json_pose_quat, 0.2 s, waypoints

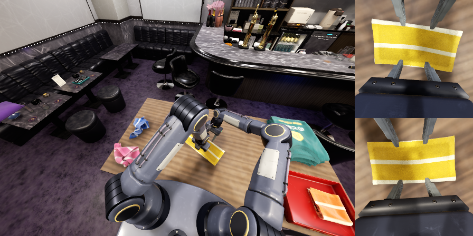R 550 -95 62, -22 11 -97, 46 89 0, 60. L 455 -45 62, 22 -11 -97, -45 -89 0, 58. Base. Camera 49 18 824, 62 16 -76, 25 -97 0
{"right": {"position": [0.550, -0.095, 0.062], "rotation": [0.119, -0.234, -0.965, -0.027], "gripper": 0.060}, "left": {"position": [0.455, -0.045, 0.062], "rotation": [0.026, 0.965, -0.231, 0.119], "gripper": 0.058}, "base": [0.000, 0.000, 0.000]}

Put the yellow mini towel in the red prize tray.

{"right": {"position": [0.550, -0.094, 0.061], "rotation": [0.119, -0.231, -0.965, -0.028]}, "left": {"position": [0.455, -0.046, 0.062], "rotation": [0.027, 0.965, -0.230, 0.118], "gripper": 0.061}}
